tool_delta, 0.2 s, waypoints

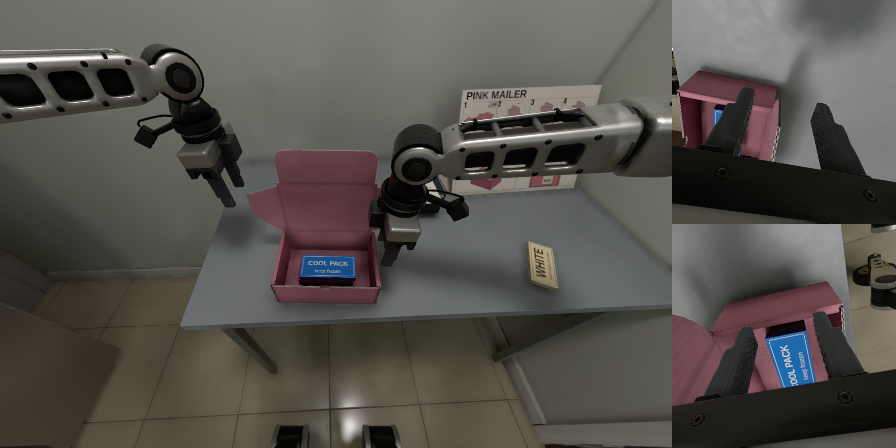R 98 380 272, -4 100 1, -2 1 -100, 50. L -207 314 365, 7 100 0, 2 0 100, 50. Base. Head 0 49. Camera 513, 0 75 66, 100 0 0

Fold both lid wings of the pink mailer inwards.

R544496478499499500500 L500500500 B500500500
